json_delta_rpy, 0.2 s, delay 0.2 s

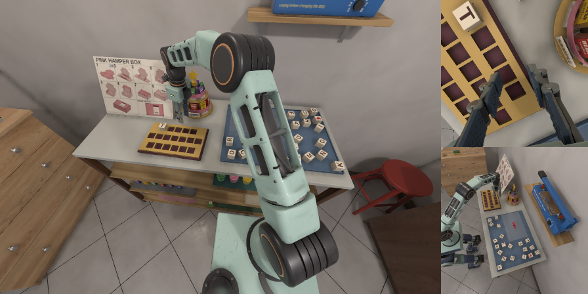R 530 399 924, 3 9 -100, 96 -28 0, 43. Base. Camera -7 144 1431, 59 7 -81, 12 -99 0

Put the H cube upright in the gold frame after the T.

{"arm": {"position": {"x": 9.4, "y": -52.7, "z": 0.2}, "rotation": {"roll": -0.7, "pitch": 0.1, "yaw": -6.1}}}
